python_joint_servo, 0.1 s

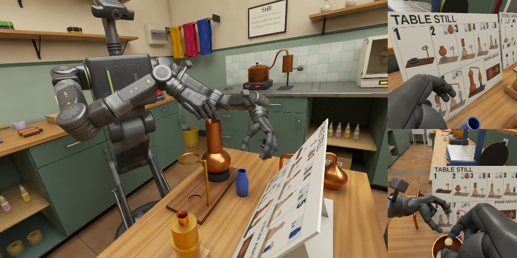R joints 66 3 -68 97 29 -77 94, 477 177 262, 5 55 -83, 100 -3 4, 6, tips 16 31 124, 17 60 125, 6 45 63, -10 43 56, -22 42 51. L joints 42 37 -28 69 81 -54 14, 610 239 147, 0 -70 -71, -100 0 1, 68, tips 15 -5 124, 24 -88 125, 6 -88 125, -10 -41 66, -21 -39 60. Torso joints 341. Base. Camera 992 -218 446, -81 49 -33, 55 83 -11
right.servo_j([1.151, 0.061, -1.193, 1.692, 0.501, -1.341, 1.639])
right.gripper.move(0.006)
right.move_thumb(0.016, 0.031, 0.124)
right.move_index(0.017, 0.060, 0.125)
right.move_middle(0.006, 0.045, 0.063)
right.move_ring(-0.010, 0.043, 0.056)
right.move_little(-0.022, 0.042, 0.051)
left.servo_j([0.729, 0.640, -0.483, 1.207, 1.413, -0.940, 0.243])
left.gripper.move(0.068)
left.move_thumb(0.015, -0.005, 0.124)
left.move_index(0.024, -0.088, 0.125)
left.move_middle(0.006, -0.088, 0.125)
left.move_ring(-0.010, -0.041, 0.066)
left.move_little(-0.021, -0.039, 0.060)
torso.move(0.341)
base.move(0.000, 0.000, 0.000)

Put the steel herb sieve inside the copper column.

right.servo_j([1.154, 0.063, -1.190, 1.695, 0.505, -1.344, 1.638])
right.gripper.move(0.013)
right.move_thumb(0.016, 0.027, 0.124)
right.move_index(0.016, 0.066, 0.126)
right.move_middle(0.006, 0.045, 0.065)
right.move_ring(-0.010, 0.042, 0.058)
right.move_little(-0.022, 0.042, 0.054)
left.servo_j([0.727, 0.638, -0.482, 1.204, 1.414, -0.938, 0.239])
left.gripper.move(0.065)
left.move_thumb(0.015, -0.008, 0.124)
left.move_index(0.024, -0.085, 0.125)
left.move_middle(0.006, -0.085, 0.125)
left.move_ring(-0.010, -0.041, 0.065)
left.move_little(-0.022, -0.039, 0.060)
